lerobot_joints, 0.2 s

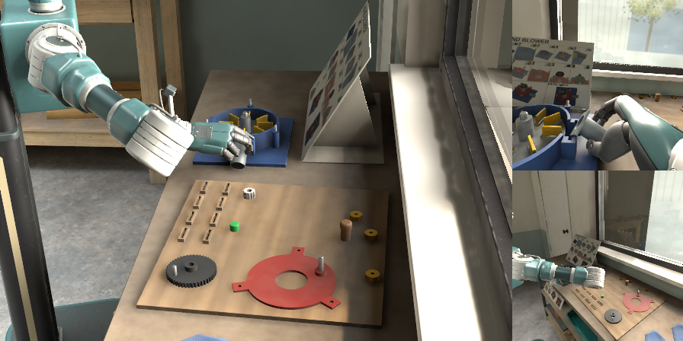R joints 74 59 -119 143 -20 -91 146, 442 -130 44, 61 32 -72, 74 -54 39, 29, tips 15 23 124, 24 67 125, 6 66 125, -10 41 58, -21 41 53. Torso joints 604. Base. Camera 152 -1812 906, 17 86 -47, 98 -21 -3
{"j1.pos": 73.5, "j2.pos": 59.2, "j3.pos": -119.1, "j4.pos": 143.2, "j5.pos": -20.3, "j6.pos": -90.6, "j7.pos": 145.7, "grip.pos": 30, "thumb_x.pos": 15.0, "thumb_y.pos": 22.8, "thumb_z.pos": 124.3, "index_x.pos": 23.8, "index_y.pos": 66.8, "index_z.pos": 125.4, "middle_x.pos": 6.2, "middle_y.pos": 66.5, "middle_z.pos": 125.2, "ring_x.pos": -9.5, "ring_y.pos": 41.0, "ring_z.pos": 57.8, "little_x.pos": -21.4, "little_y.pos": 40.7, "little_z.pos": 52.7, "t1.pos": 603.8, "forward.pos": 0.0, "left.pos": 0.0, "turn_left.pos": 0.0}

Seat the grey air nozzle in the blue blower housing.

{"j1.pos": 74.2, "j2.pos": 59.2, "j3.pos": -118.4, "j4.pos": 143.8, "j5.pos": -19.0, "j6.pos": -90.9, "j7.pos": 144.9, "grip.pos": 14, "thumb_x.pos": 16.1, "thumb_y.pos": 40.3, "thumb_z.pos": 120.1, "index_x.pos": 22.7, "index_y.pos": 58.3, "index_z.pos": 123.4, "middle_x.pos": 5.5, "middle_y.pos": 57.8, "middle_z.pos": 122.2, "ring_x.pos": -10.0, "ring_y.pos": 41.5, "ring_z.pos": 56.6, "little_x.pos": -21.3, "little_y.pos": 41.2, "little_z.pos": 51.8, "t1.pos": 603.9, "forward.pos": 0.0, "left.pos": 0.1, "turn_left.pos": 0.0}
